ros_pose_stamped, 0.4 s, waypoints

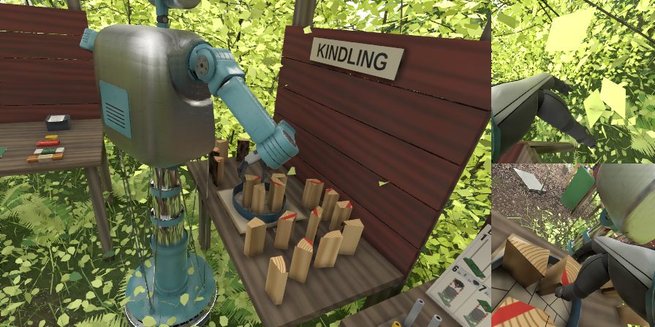R 207 -292 942, 1 0 -100, -75 67 -1, 61, tips 16 7 125, 22 83 125, 5 84 126. L 361 501 1034, 0 0 -100, -88 -48 0, 96, tips 15 12 123, 21 -106 124, 4 -106 125. Base. Camera -546 -843 1487, 70 55 -46, 65 -76 8
right_pose: {position: {x: 0.2067, y: -0.2922, z: 0.9423}, orientation: {x: -0.409, y: 0.912, z: -0.004, w: 0.005}}
right_gripper: {position: 0.0614}
right_thumb: {thumb_x: 0.0161, thumb_y: 0.0070, thumb_z: 0.1245}
right_index: {index_x: 0.0216, index_y: 0.0831, index_z: 0.1252}
right_middle: {middle_x: 0.0045, middle_y: 0.0837, middle_z: 0.1256}
left_pose: {position: {x: 0.3611, y: 0.5013, z: 1.0340}, orientation: {x: -0.859, y: 0.512, z: 0.002, w: 0.000}}
left_gripper: {position: 0.0960}
left_thumb: {thumb_x: 0.0152, thumb_y: 0.0120, thumb_z: 0.1231}
left_index: {index_x: 0.0212, index_y: -0.1057, index_z: 0.1242}
left_middle: {middle_x: 0.0041, middle_y: -0.1062, middle_z: 0.1253}
base: {forward: 0.0000, left: 0.0000, turn_left: 0.000}

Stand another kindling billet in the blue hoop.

right_pose: {position: {x: 0.2068, y: -0.2923, z: 0.9753}, orientation: {x: -0.409, y: 0.912, z: -0.004, w: 0.005}}
right_gripper: {position: 0.0709}
right_thumb: {thumb_x: 0.0151, thumb_y: 0.0034, thumb_z: 0.1245}
right_index: {index_x: 0.0216, index_y: 0.0889, index_z: 0.1251}
right_middle: {middle_x: 0.0045, middle_y: 0.0896, middle_z: 0.1256}
left_pose: {position: {x: 0.3612, y: 0.5016, z: 1.0340}, orientation: {x: -0.859, y: 0.512, z: 0.002, w: 0.000}}
base: {forward: 0.0001, left: -0.0001, turn_left: 0.000}
